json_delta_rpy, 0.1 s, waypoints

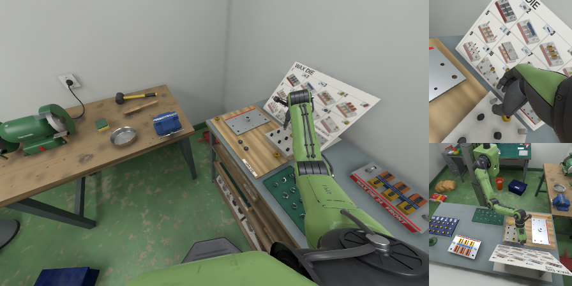R 620 -477 79, 0 0 -100, 59 -81 0, 40, tips 15 19 124, 24 74 126, 6 74 126, -10 40 66. Base. Camera 126 -12 586, 63 -10 -77, -15 -99 0

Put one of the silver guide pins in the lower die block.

{"arm": {"position": {"x": -0.9, "y": -0.1, "z": -2.2}, "rotation": {"roll": -0.1, "pitch": 0.1, "yaw": -0.2}, "grip": 0.34, "thumb": {"thumb_x": 0.0, "thumb_y": 8.0, "thumb_z": 1.0}, "index": {"index_x": 0.0, "index_y": -6.0, "index_z": 0.0}, "middle": {"middle_x": 0.0, "middle_y": -5.0, "middle_z": 0.0}, "ring": {"ring_x": 0.0, "ring_y": 0.1, "ring_z": -0.8}}, "base": {"forward": -0.1, "left": 0.0, "turn_left": 0.1}}
